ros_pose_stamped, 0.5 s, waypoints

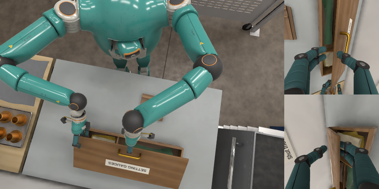R 584 -235 1030, 73 -18 -66, -64 17 -75, 24, tips 0 -21 146, 12 20 147, -12 20 147. L 588 7 1082, 37 -9 -92, 90 -22 38, 27, tips 0 22 145, 12 -21 147, -12 -22 147. Base. Camera 502 54 1804, -17 1 -99, 5 100 0
right_pose: {position: {x: 0.5843, y: -0.2355, z: 1.0304}, orientation: {x: -0.560, y: 0.720, z: -0.321, w: 0.255}}
right_gripper: {position: 0.0239}
right_thumb: {thumb_x: 0.0000, thumb_y: -0.0206, thumb_z: 0.1455}
right_index: {index_x: 0.0115, index_y: 0.0203, index_z: 0.1465}
right_middle: {middle_x: -0.0115, middle_y: 0.0204, middle_z: 0.1471}
left_pose: {position: {x: 0.5880, y: 0.0075, z: 1.0821}, orientation: {x: 0.773, y: 0.604, z: 0.120, w: 0.152}}
left_gripper: {position: 0.0268}
left_thumb: {thumb_x: 0.0000, thumb_y: 0.0225, thumb_z: 0.1454}
left_index: {index_x: 0.0115, index_y: -0.0214, index_z: 0.1466}
left_middle: {middle_x: -0.0115, middle_y: -0.0215, middle_z: 0.1465}
base: {forward: 0.0000, left: 0.0000, turn_left: 0.000}

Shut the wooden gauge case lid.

right_pose: {position: {x: 0.5790, y: -0.2336, z: 1.0242}, orientation: {x: -0.557, y: 0.716, z: -0.329, w: 0.260}}
right_gripper: {position: 0.0203}
right_thumb: {thumb_x: 0.0000, thumb_y: -0.0203, thumb_z: 0.1460}
right_index: {index_x: 0.0115, index_y: 0.0165, index_z: 0.1456}
right_middle: {middle_x: -0.0115, middle_y: 0.0166, middle_z: 0.1450}
left_pose: {position: {x: 0.5879, y: 0.0076, z: 1.0825}, orientation: {x: 0.773, y: 0.604, z: 0.121, w: 0.152}}
left_gripper: {position: 0.0270}
left_thumb: {thumb_x: 0.0000, thumb_y: 0.0226, thumb_z: 0.1454}
left_index: {index_x: 0.0115, index_y: -0.0210, index_z: 0.1467}
left_middle: {middle_x: -0.0115, middle_y: -0.0216, middle_z: 0.1465}
base: {forward: -0.0001, left: 0.0000, turn_left: 0.000}
